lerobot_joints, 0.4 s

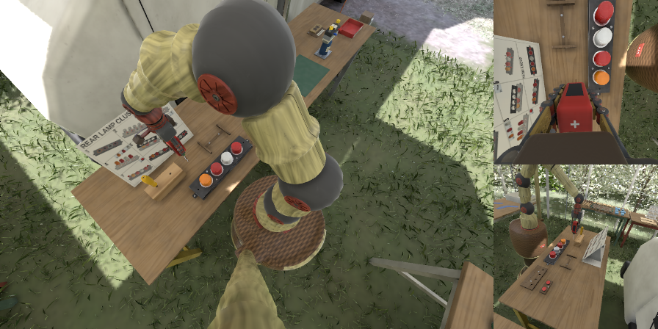R joints -22 0 28 103 -1 50 99, 479 177 247, 0 -1 -100, -97 -23 1, 41. Torso joints 270. Base. Camera 23 158 897, 31 -24 -92, -60 -80 0
{"j1.pos": -21.8, "j2.pos": -0.4, "j3.pos": 27.8, "j4.pos": 103.1, "j5.pos": -0.9, "j6.pos": 49.8, "j7.pos": 98.9, "grip.pos": 31, "t1.pos": 269.6, "forward.pos": 0.0, "left.pos": 0.0, "turn_left.pos": 0.0}

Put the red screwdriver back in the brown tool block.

{"j1.pos": -30.2, "j2.pos": 6.3, "j3.pos": 26.7, "j4.pos": 95.8, "j5.pos": -0.3, "j6.pos": 51.1, "j7.pos": 107.2, "grip.pos": 24, "t1.pos": 269.7, "forward.pos": 0.0, "left.pos": -0.1, "turn_left.pos": 0.0}
